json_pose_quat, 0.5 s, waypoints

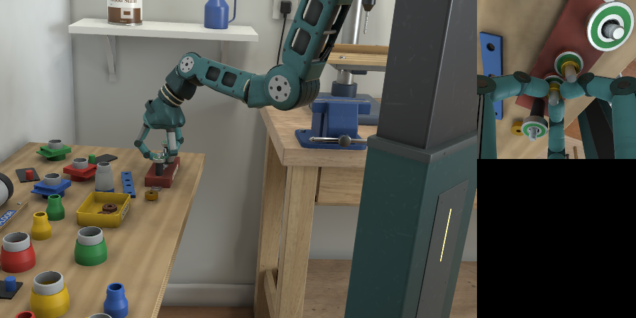R 495 80 42, 0 0 -100, -75 -67 0, 13, tips 0 -18 136, 12 7 136, -11 6 135. Base. Camera -500 880 501, 65 -69 -33, -72 -70 6
{"arm": {"position": [0.495, 0.080, 0.042], "rotation": [0.001, -0.913, 0.408, -0.001], "gripper": 0.013, "thumb": [0.000, -0.018, 0.136], "index": [0.012, 0.007, 0.136], "middle": [-0.011, 0.006, 0.135]}, "base": [0.000, 0.000, 0.000]}

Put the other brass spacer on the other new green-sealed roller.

{"arm": {"position": [0.495, 0.081, 0.039], "rotation": [0.001, -0.916, 0.401, 0.002], "gripper": 0.010, "thumb": [0.000, -0.019, 0.136], "index": [0.011, 0.007, 0.136], "middle": [-0.010, 0.006, 0.135]}}
